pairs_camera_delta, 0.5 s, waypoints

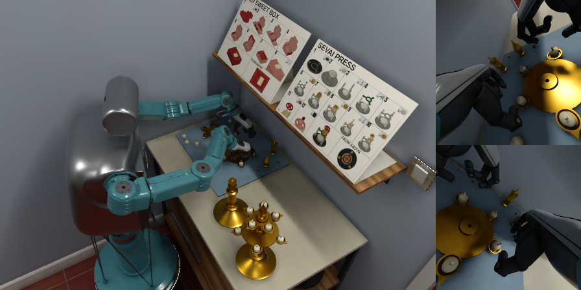R 113 67 1750, 0 71 71, 98 -14 13, 30, tips 16 16 107, 16 79 107, 6 43 74. L 133 -45 1860, 1 70 71, -90 -30 30, 30, tips 15 -16 107, 16 -78 107, 6 -43 74. Base. Camera 1347, -1 -71 -71

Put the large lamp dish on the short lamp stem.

R: position x=+1 y=+38 z=+38 rotation rx=+0.1 ry=+0.0 rz=+0.0 grip=+1 thumb thumb_x=+0 thumb_y=+0 thumb_z=+0 index index_x=+0 index_y=+0 index_z=+0 middle middle_x=+0 middle_y=+0 middle_z=+0 | L: position x=+0 y=+40 z=+38 grip=-1 thumb thumb_x=+0 thumb_y=+0 thumb_z=+0 index index_x=+0 index_y=+0 index_z=+0 middle middle_x=+0 middle_y=+0 middle_z=+0 | base forward=+0 left=+0 turn_left=+0.0
